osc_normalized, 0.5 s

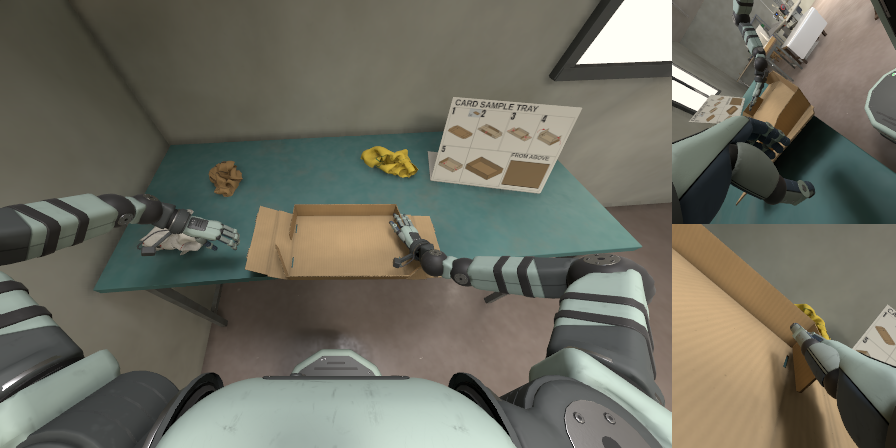R 532 -209 791, 33 23 -92, 94 -1 34, 25, tips 47 87 62, 23 121 81, 4 128 86, -15 122 82. L 444 320 896, 1 -16 -99, 0 99 -16, 50, tips 13 -8 105, 18 -70 106, 3 -71 105, -10 -71 102. Base. Head 0 55. Camera 126 1 1466, 57 0 -82, 0 -100 0

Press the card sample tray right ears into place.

[0.000, 0.002, 0.000, 0.000, 0.000, 0.000, 0.38, 0.000, 0.000, 0.000, 0.000, 0.000, 0.000, 0.000, 0.000, 0.000, 0.000, 0.000, 0.000, -0.021, 0.195, -0.095, -0.021, 0.002, -0.013, -0.25, 0.000, 0.000, 0.000, 0.000, 0.000, 0.000, 0.000, 0.000, 0.000, 0.000, 0.000, 0.000, 0.000, 0.000, 0.000, 0.000, 0.000]
